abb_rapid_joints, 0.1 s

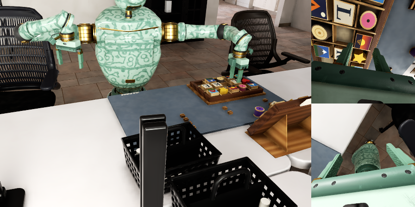R joints 124 74 -77 133 -119 136 -137, 397 -305 194, 1 0 -100, -51 -86 0, 110. L joints 125 87 -98 97 133 -121 -26, 470 529 113, 0 1 -100, 98 21 0, 51. Torso joints 139. Base. Camera 1687 -105 681, -86 15 -49, 16 99 3
T_ROB_R: MoveAbsJ [124.2,73.8,-76.7,133.1,-119.1,136.0,-137.2], vmax, fine, tool0;
T_ROB_R: g_MoveTo 110.0;
T_ROB_L: MoveAbsJ [125.2,87.0,-98.2,97.3,132.5,-120.5,-26.2], vmax, fine, tool0;
T_ROB_L: g_MoveTo 50.9;
Set_torso [139.1];
Set_base [0.0,0.0,0.0];

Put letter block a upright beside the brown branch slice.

T_ROB_R: MoveAbsJ [124.3,73.6,-76.6,133.2,-119.1,136.1,-136.9], vmax, fine, tool0;
T_ROB_L: MoveAbsJ [125.2,87.1,-98.2,97.2,132.5,-120.3,-26.6], vmax, fine, tool0;
Set_base [-0.6,19.7,0.0];
